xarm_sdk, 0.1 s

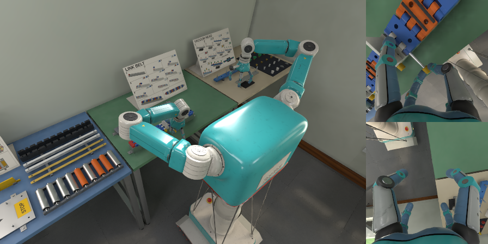R 374 -362 249, -1 -2 -100, 58 -81 1, 96, tips 0 -55 123, 55 0 123, 0 54 123, -55 0 123. L 414 95 61, 23 1 -97, 4 -100 0, 7, tips 0 11 123, 79 0 121, 0 -10 123, -85 0 117. Base. Camera -261 594 951, 55 -45 -70, -62 -79 2
right.set_servo_cartesian([373.5, -362.3, 249.2, 179.4, 0.9, 35.7])
right.set_gripper_position(648)
right.move_thumb(0.0, -55.2, 123.2)
right.move_index(55.2, 0.0, 123.3)
right.move_middle(0.0, 54.3, 123.3)
right.move_ring(-54.6, 0.0, 123.5)
left.set_servo_cartesian([413.8, 94.9, 60.6, 179.8, -13.1, 2.4])
left.set_gripper_position(49)
left.move_thumb(0.0, 10.7, 122.7)
left.move_index(78.9, 0.0, 120.8)
left.move_middle(0.0, -9.9, 122.6)
left.move_ring(-85.1, 0.0, 117.4)
base.move(0.0, 0.0, 0.0)

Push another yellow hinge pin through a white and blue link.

right.set_gripper_position(649)
right.move_thumb(0.0, -54.9, 123.2)
right.move_index(55.5, 0.0, 123.4)
right.move_middle(0.0, 54.2, 123.1)
left.set_servo_cartesian([430.0, 96.0, 60.3, 179.8, -13.1, 2.4])
left.set_gripper_position(0)
left.move_thumb(0.0, -2.3, 115.4)
left.move_index(78.9, 0.0, 120.9)
left.move_middle(0.0, 8.2, 111.1)
left.move_ring(-85.7, 0.0, 117.3)
